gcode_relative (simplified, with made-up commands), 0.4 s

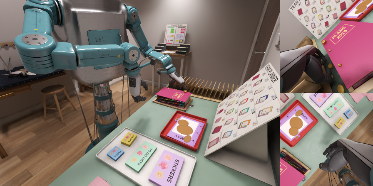R 389 3 131, -15 77 -62, 12 -61 -79, 30, tips 15 24 125, 21 70 126, 4 69 126. L 391 323 17, 0 0 -100, -98 -18 0, 15, tips 17 -26 106, 17 -68 108, 6 -43 74. Base. Camera 794 -447 427, -63 64 -44, 72 69 -2

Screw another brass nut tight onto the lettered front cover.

T2 G91 G1 X1.0 Y-1.9 Z-16.5 A0.0 B0.0 C0.0 S13.2
T2 M100 (thumb) -0.1 -1.9 -0.5
T2 M100 (index) 0.0 2.1 -0.5
T2 M100 (middle) 0.0 -1.0 -0.1
